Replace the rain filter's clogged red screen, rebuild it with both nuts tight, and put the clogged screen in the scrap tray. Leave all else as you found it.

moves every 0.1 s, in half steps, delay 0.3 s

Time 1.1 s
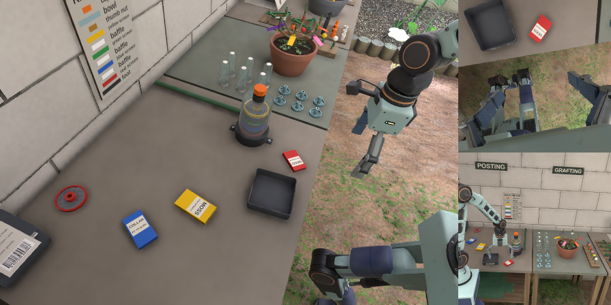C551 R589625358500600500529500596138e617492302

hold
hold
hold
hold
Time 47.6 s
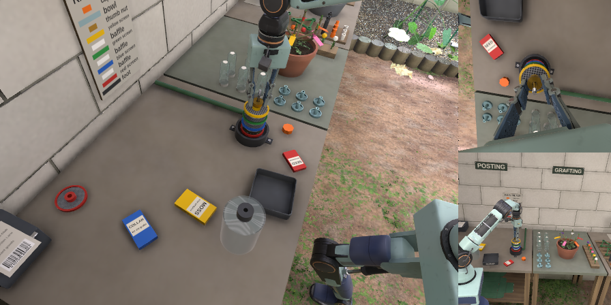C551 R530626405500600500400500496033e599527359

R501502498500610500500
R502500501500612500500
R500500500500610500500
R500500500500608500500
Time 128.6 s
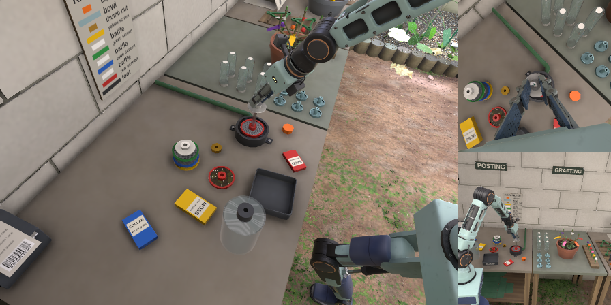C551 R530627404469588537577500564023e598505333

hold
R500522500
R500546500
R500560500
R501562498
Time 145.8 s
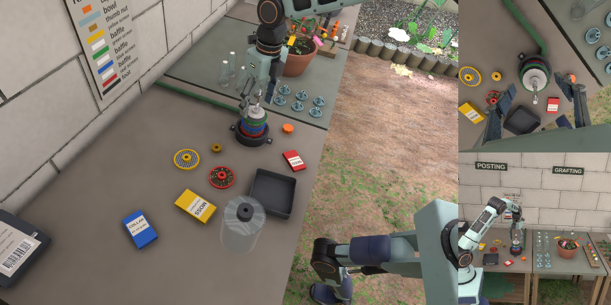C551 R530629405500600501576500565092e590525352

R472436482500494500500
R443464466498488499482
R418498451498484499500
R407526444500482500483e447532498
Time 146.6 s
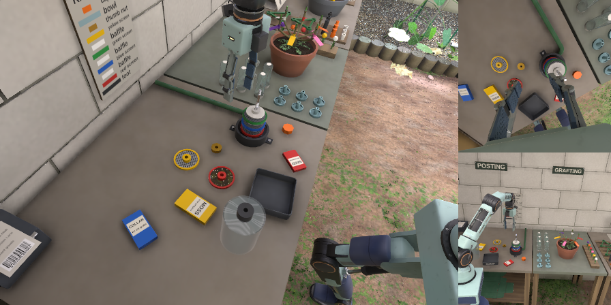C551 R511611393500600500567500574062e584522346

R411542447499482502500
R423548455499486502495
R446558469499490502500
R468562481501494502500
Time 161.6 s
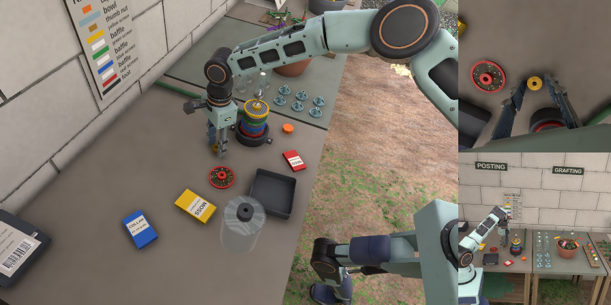C551 R501659386500600500448500585048e574548356

R500500500500500500475
hold
hold
hold
hold
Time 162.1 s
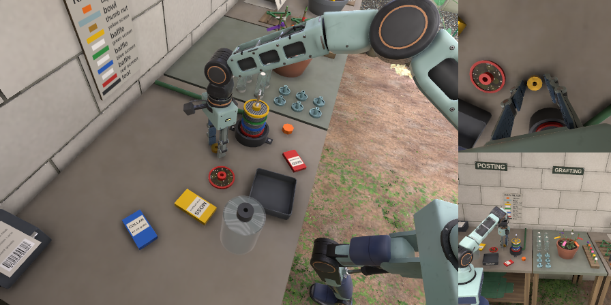C551 R501660386500600500448500585046e574549357

hold
hold
R500500500500500500490
hold
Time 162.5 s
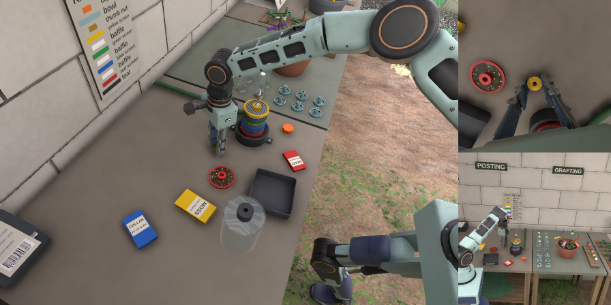C551 R501660386500600500448500585031e573549357

hold
hold
hold
R500478500
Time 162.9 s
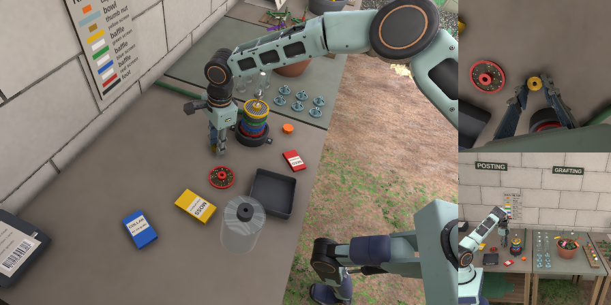C551 R501660386500600500448500585030e573549357

R500454500
R500432500
R500420500
R499414502
R503418503500496500500
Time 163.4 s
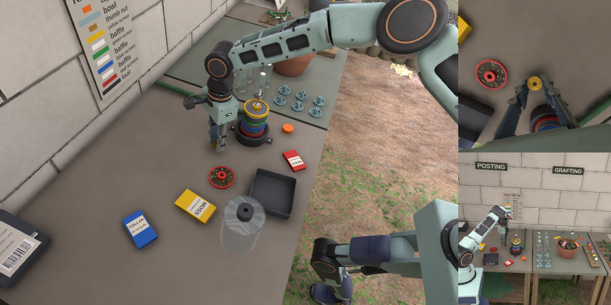C551 R501653386499600500448500585030e574546356

R516420510500482500500
R532422521501466498500
R551426534498448499500
R563430542498432499500e565472522
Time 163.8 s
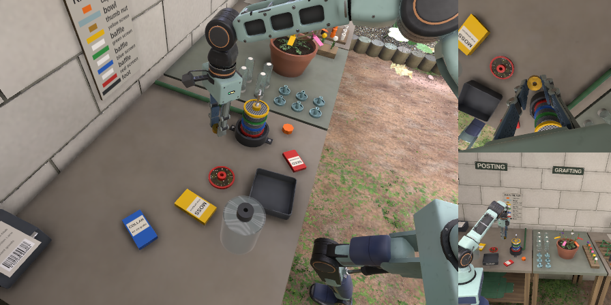C551 R502635386499600500445499584030e578537353

R571432546498424499500
R571434546500422500500
R567438545500428500500
R562446539501434498500
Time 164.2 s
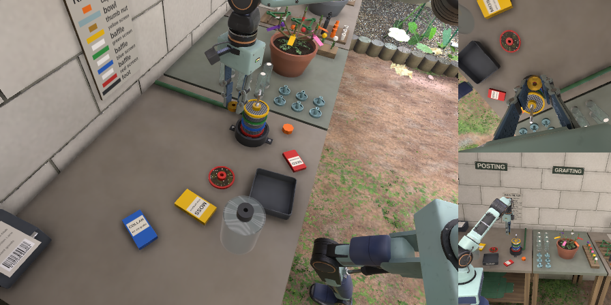C551 R513619394499600500416500554030e588529355

R544474528501450498500
R526502517500468500500
R514518510500484500500
R503518503
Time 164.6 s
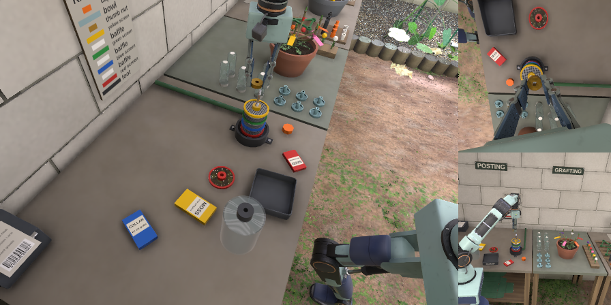C551 R527606403499600500400499505030e601524358

R500512500
hold
hold
hold
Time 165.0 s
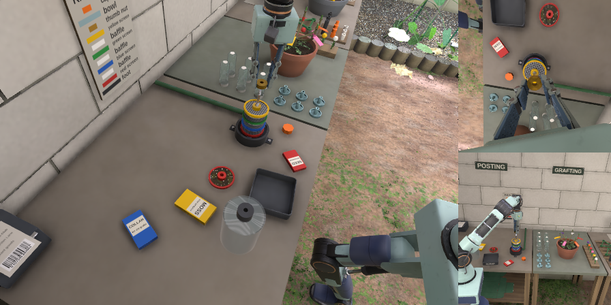C551 R530610405500600500400500494030e604525359

R500502500
R500506500
R500510500
R500510500
R500510500
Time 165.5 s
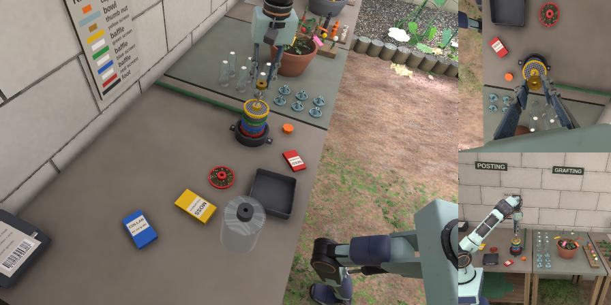C551 R530610405500600500400500494030e604525359

R500510500
R500510500
R500510500
R500512500
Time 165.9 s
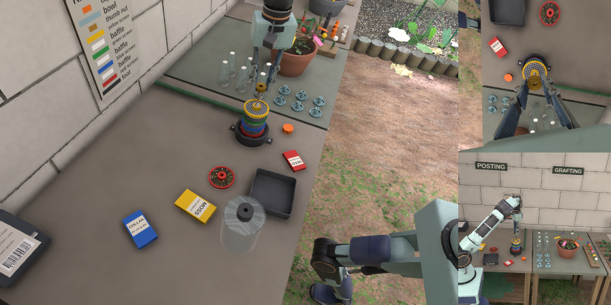C551 R530613405500600500400500494030e604526360

R500512500
R500512500
R500510500
R500510500
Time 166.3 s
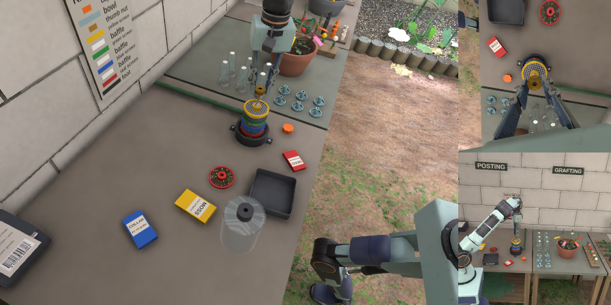C551 R530615405500600500400500494030e604526360

R500510500
R500510500
R500510500
R500510500
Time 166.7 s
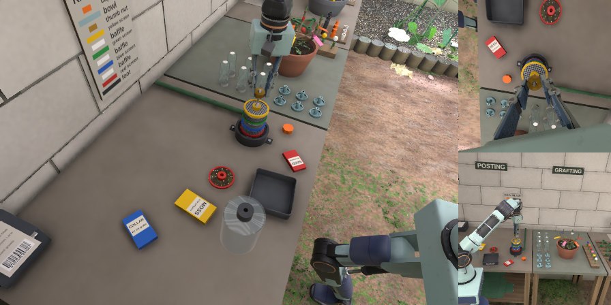C551 R530617405500600500400500494030e604527361

R500510500
R500510500e502510507
R501510498
R501510498
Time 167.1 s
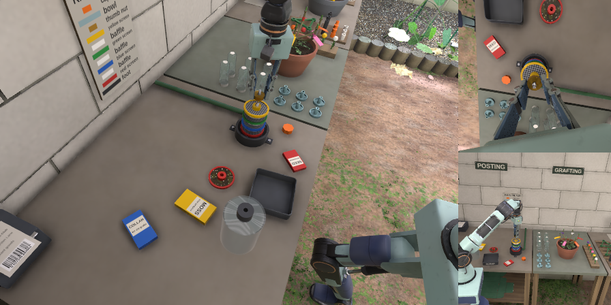C551 R530620405500600500400500494030e603528361

R500510500
R500512500
R500512500
R500510500
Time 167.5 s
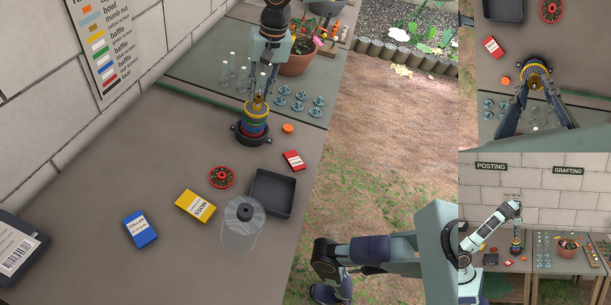C551 R530622404500600500400500494030e604529362

R500510500
R500510500
R502498501500500500500
R500496500
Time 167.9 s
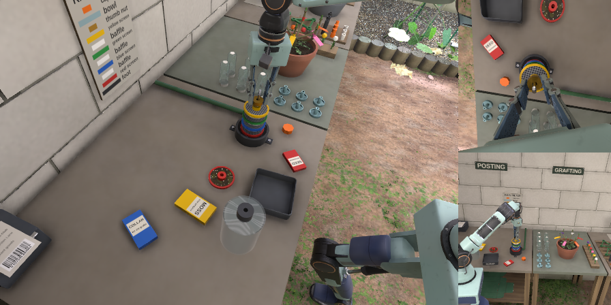C551 R530625404500600500400500494030e604530363

hold
hold
hold
hold
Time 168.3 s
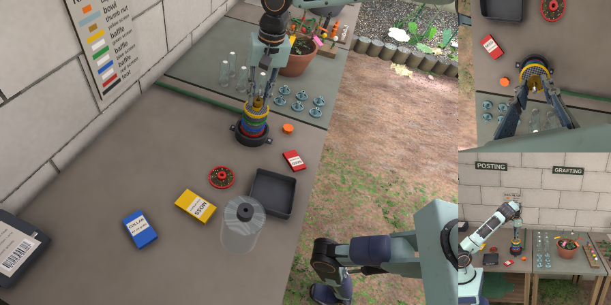C551 R530625405500600500400500494030e604530363

R500498500500546500500
R500500500500592500500
R498500499500610500500
R500500500500610500500
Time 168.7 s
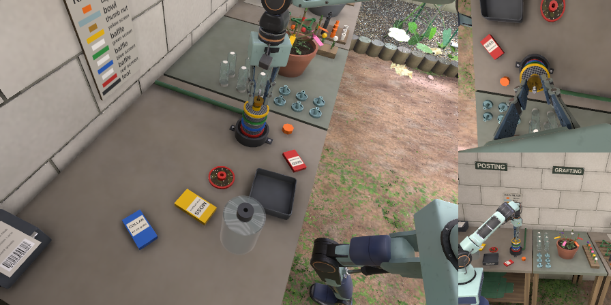C551 R530625405500600500400500498030e603530363

R500500500500610500500e485488486
R500500500500608500500
R500500500500612500500
R500500500500612500500
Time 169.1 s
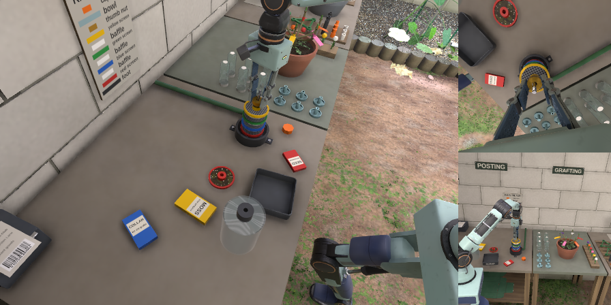C551 R530625405500600500430500571030e600527359

R500498500501608498500
R500498500501610498500
R500498500500610500500
R500498500501610498500e484492483
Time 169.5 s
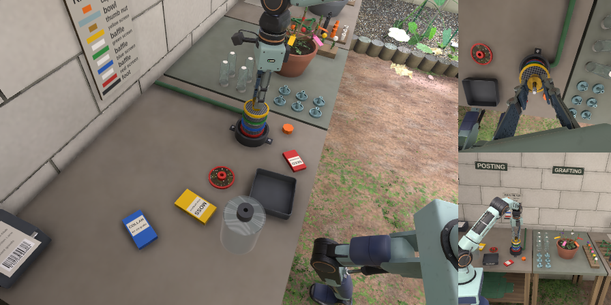C551 R530625405499600500506500600030e596524355

R500498500501612498500
R500498500500610500500
R500498500501612498500
R500498500501612498500
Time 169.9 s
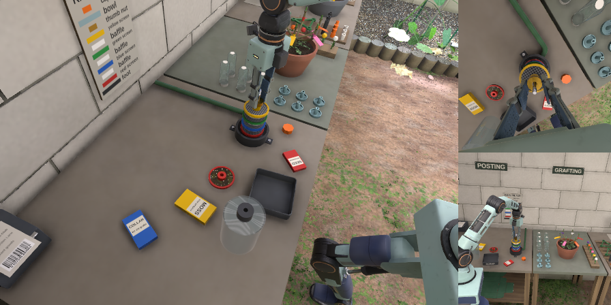C551 R530625405500600500577500563030e591522351

R500498500501610498500
R500498500501610498500
R500498500501610498500e482500483
R500498500501608498500
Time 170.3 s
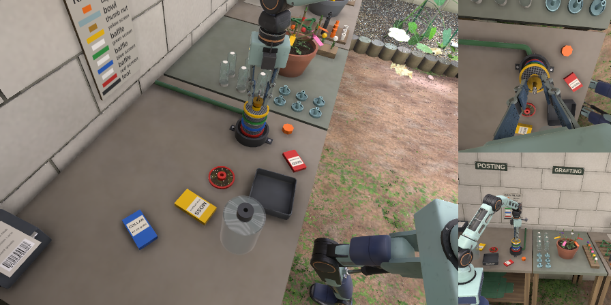C551 R530625405500600500599500485030e587521347

R500498500501610498500
R500498500501610498500
R500498500501610498500
R500498500501610498500
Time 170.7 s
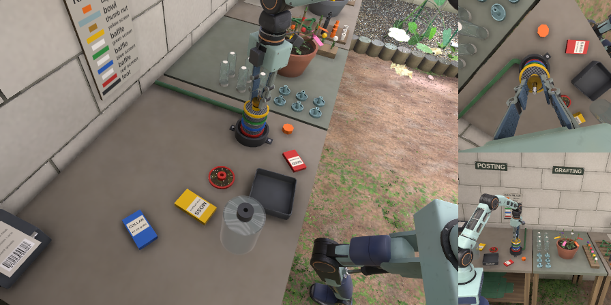C551 R530625405499600500555500416030e582521343

R500498500499612498500e481506487
R502498501499604498513
R502498501501564498500
R502498501500510500500
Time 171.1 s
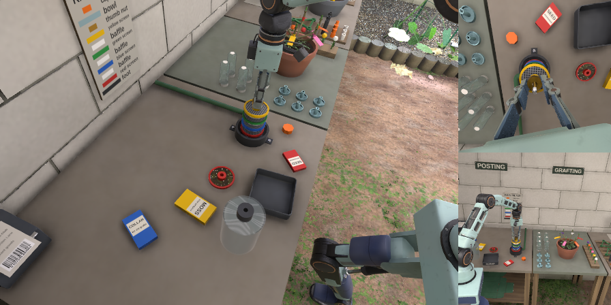C551 R530625404500600500476500403030e577521338

R501502498498454499500
R500502500500410500500
R500502500500394500500
R500500500500390500500
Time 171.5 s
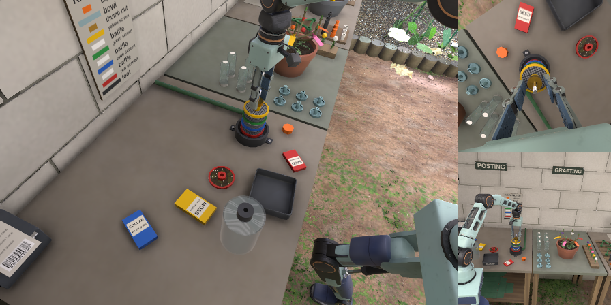C551 R530625405500600500447500415044e575521337

R500500500500390500500
R500500500498390499500e527498522
R500500500498392499500
R500500500499390502500
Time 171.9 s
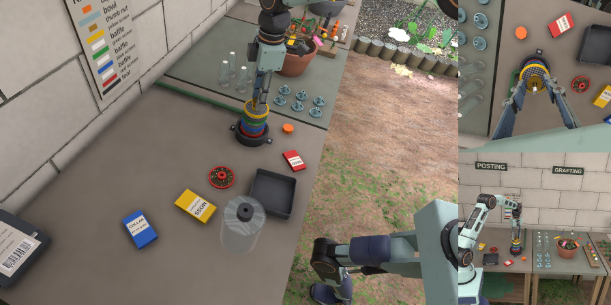C551 R530625405500600500523500403044e578521340

R501500498499390502500
R500500500500392500500
R500502500498392499500
R500500500498390499500
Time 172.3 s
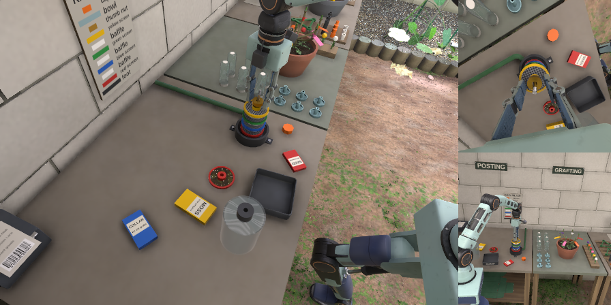C551 R530625404500600500587500451044e584520344

R502498501500390500500e525506521
R500500500500390500500
R500500500499390502500
R498500499499392502500
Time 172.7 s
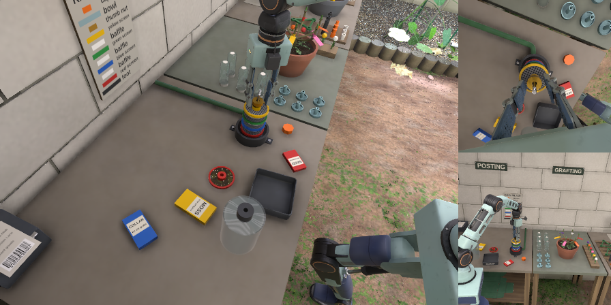C551 R530625405500600500595500530044e588521348

R500500500500390500500
R500502500500390500500
R500500500498390499500
R500500500500390500500e522516525
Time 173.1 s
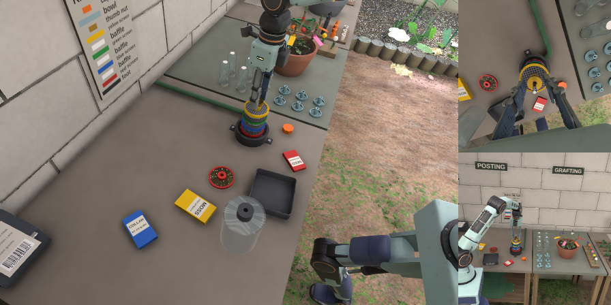C551 R530625404499600501542500591044e593522352

R500500500500390500500
R500500500500390500500
R498500499500390500500
R500500500500390500500
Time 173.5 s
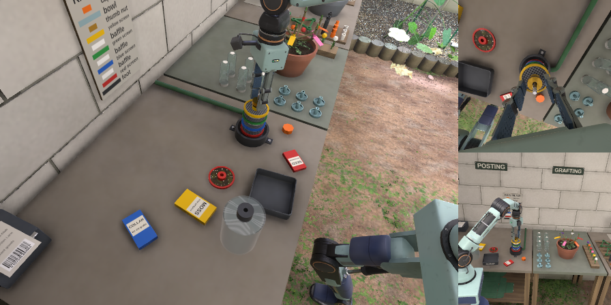C551 R530625404500600500462500592044e597525356

R500500500500392500500
R500500500498398499480
R500500500498434499500e512516516
R499500502500474500500
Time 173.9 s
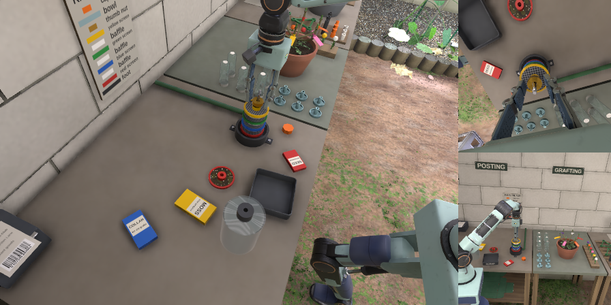C551 R530625405500600500406500534044e601528360

R500500500
hold
hold
hold
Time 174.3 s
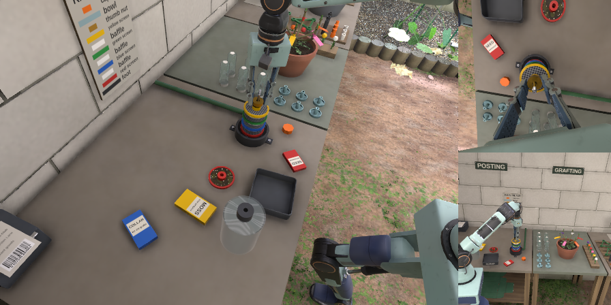C551 R530625405500600500400500494033e603531363

hold
R500500500499546502500
R500502500500594500500
R500502500500608500500
R500502500502608501500
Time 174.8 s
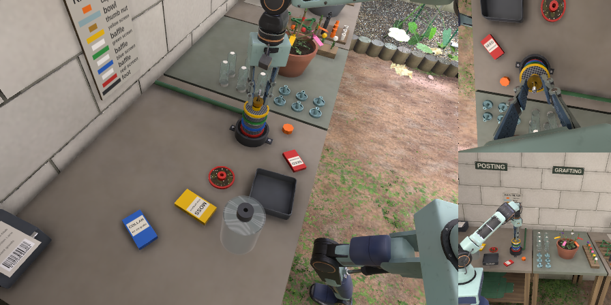C551 R530625405500600500400500499032e603531363

R500502500501610498500e484486483
R500502500501610498500
R500502500501610498500
R500502500500610500500
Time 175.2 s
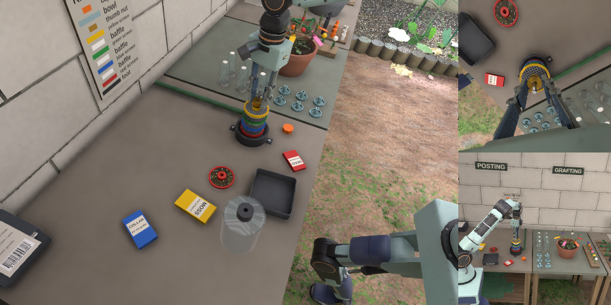C551 R530625405499600500430500572032e600527359

R500502500500610500500
R500502500501612498500
R500502500501610498500e482494483
R500502500501610498500
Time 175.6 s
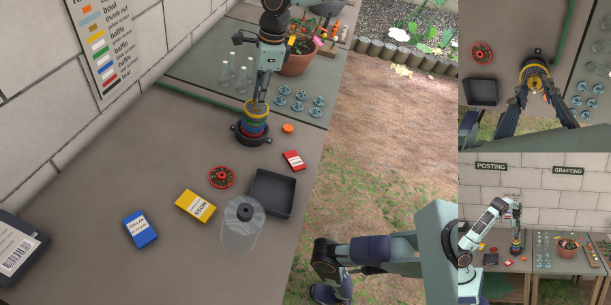C551 R530625405499600500506500600032e596524355

R500502500500610500500
R500502500501608498500
R500502500501608498500
R500502500501610498500
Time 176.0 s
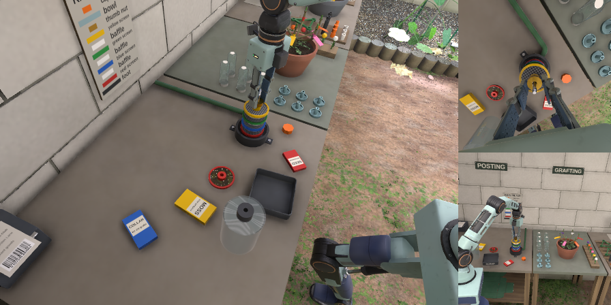C551 R530625405500600500579500562032e591522351

R500502500501610498500
R502502501502610499500e483496485
R502502501502612499500
R502502501500610500500
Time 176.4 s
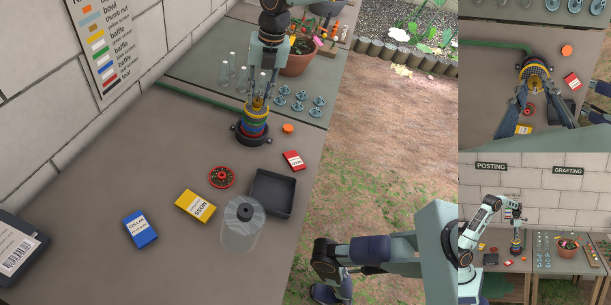C551 R530625405500600500599500485032e586521347

R502502501500610500500
R502502501501608498500
R502502501501608498500
R502502501501612498500
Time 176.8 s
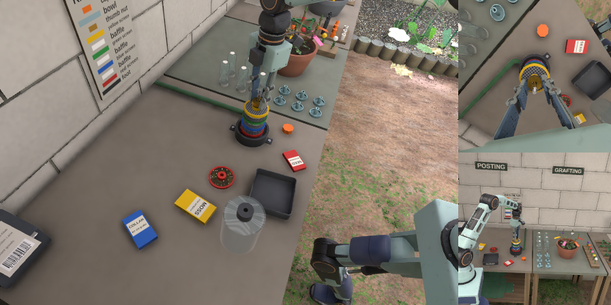C551 R530625405499600500554500416032e582520343

R502502501501612498500
R502500501501604498511e483506487
R502500501500562500500
R500500500500510500500
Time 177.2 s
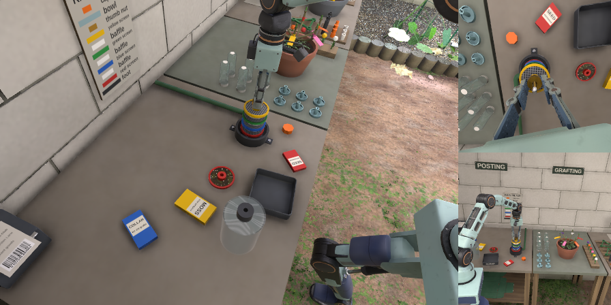C551 R530625405500600500475500403032e577521339

R498500499500454500500
R498500499500412500500
R500500500500392500500
R500500500500390500500
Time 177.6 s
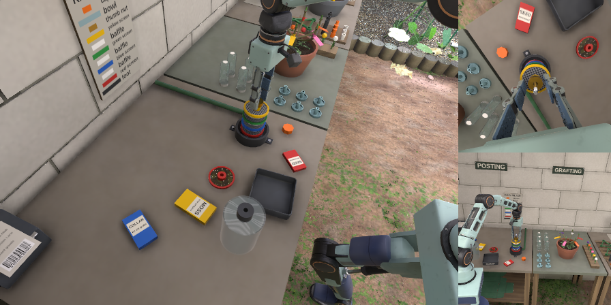C551 R530625405500600500447500415043e575522337

R500500500500390500500
R500500500500390500500
R500500500500390500500e525498521
R500500500498392501500
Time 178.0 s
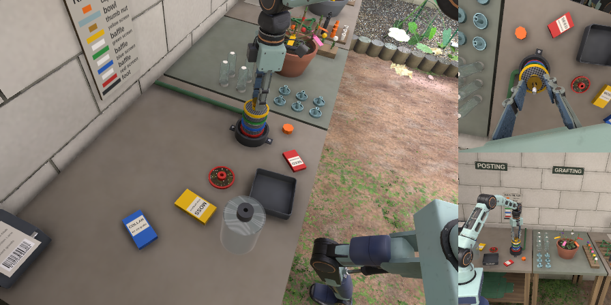C551 R530626404500600500522500403043e579521340

R500500500498390501500
R500500500500390500500
R500500500500390500500
R500500500500392500500
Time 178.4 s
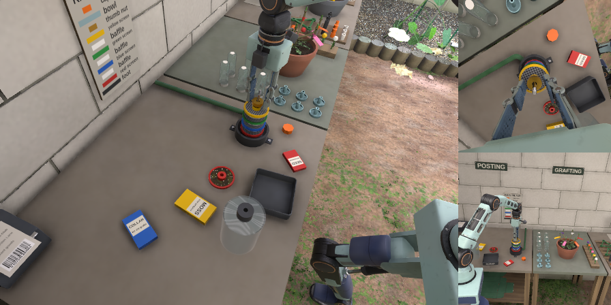C551 R530625405500600500587500451043e584521344

R500500500500392500500
R498500499498390499500e525508523
R500500500498390499500
R499500502499392502500
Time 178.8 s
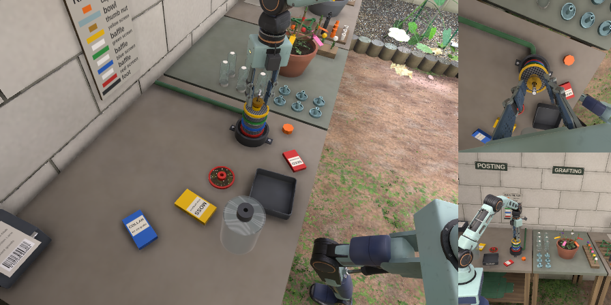C551 R530625405500600501595500530043e588521348

R501500498499392502500
R501500498500390500500
R500502500500390500500
R500502500498390499500e520518524
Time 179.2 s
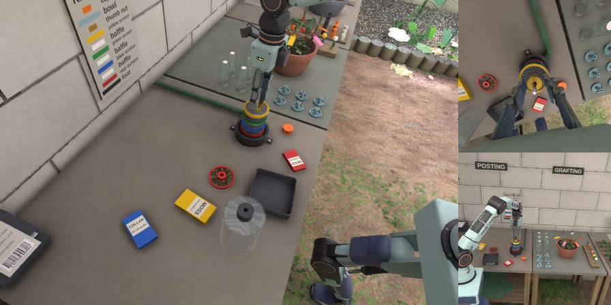C551 R530625405499600500542500591043e593523352

R500500500498392499500
R500500500500392500500
R498500499500390500500
R500500500500392500500
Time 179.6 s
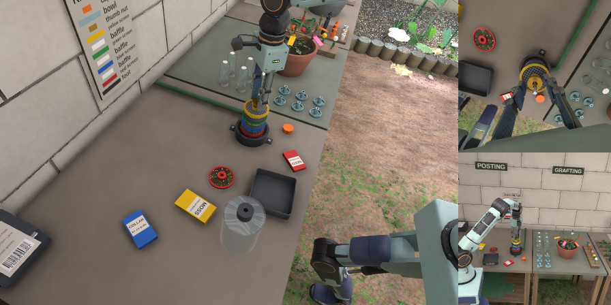C551 R530626404500600500461500592043e597525356

R499500502499392502500e521520520
R500500500499398502480
R500500500500434500500
R499500498500474500500
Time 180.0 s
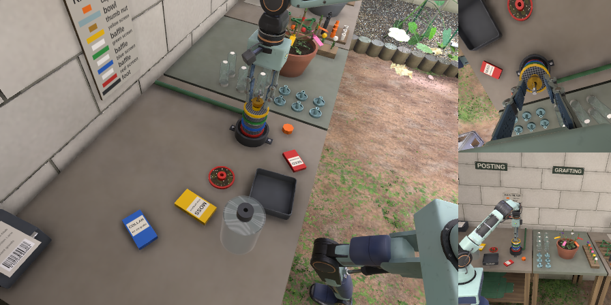C551 R530625405500600500406500534043e601528360

R500500500500494500500
hold
hold
hold
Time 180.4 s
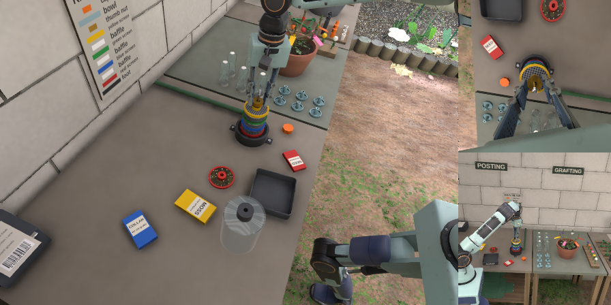C551 R530626404500600500400500494033e603531363

hold
R500500500500548500500
R500500500500594500500
R500500500500610500500
R500500500501610498500e485486486
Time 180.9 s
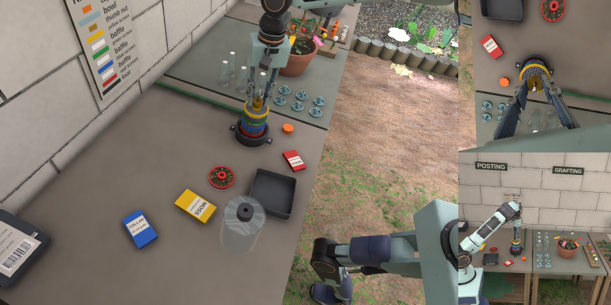C551 R530626404500600500400500494033e603531363

R500500500501610498500
R500500500501612498500
R500500500501612498500
R500500500500610500500
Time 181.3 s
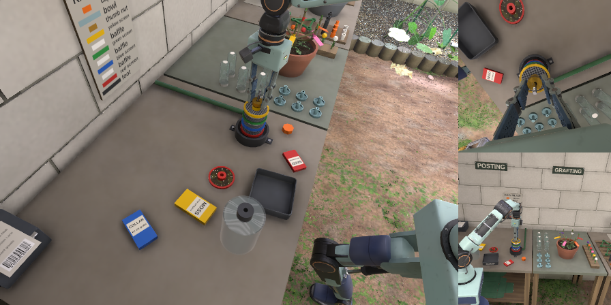C551 R530626405500600500423500563033e600527359

R502500501500610500500
R502500501501612498500
R500500500501610498500e481494485
R501500498501610498500
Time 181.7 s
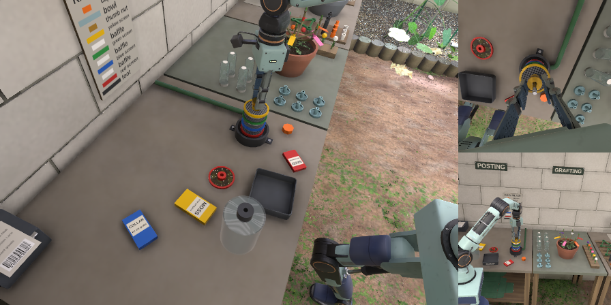C551 R530626405499600500495500600033e596524355

R502500499501610498500
R502500499501610498500
R501500498501612498500
R501500498501610498500
